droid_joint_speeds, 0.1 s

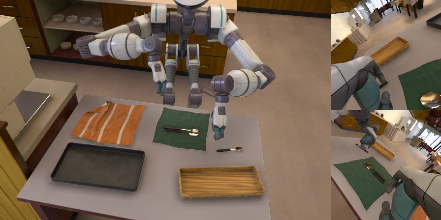R joints 117 59 -67 130 -117 84 -121, 660 -165 129, 0 1 -100, 98 18 1, 13, tips 24 35 133, 26 82 135, 9 54 93. L joints 104 31 -56 92 41 -88 49, 904 109 61, 0 0 -100, -100 -4 0, 13, tips 24 -34 133, 26 -82 135, 9 -55 93. Torso joints 268. Base. Camera 1760 -144 997, -74 0 -67, -1 100 2

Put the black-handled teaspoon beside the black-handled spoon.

[-0.01, 0.00, 0.00, -0.01, 0.00, -0.01, -0.01, 0.89, 0.000, 0.000, 0.000, 0.000, 0.000, 0.000, 0.000, 0.000, 0.000, 0.03, 0.18, 0.06, -0.29, 0.05, 0.14, -0.12, 0.89, 0.000, 0.000, 0.000, 0.000, 0.000, 0.000, 0.000, 0.000, 0.000, 0.006, 0.000, 0.000, 0.00]
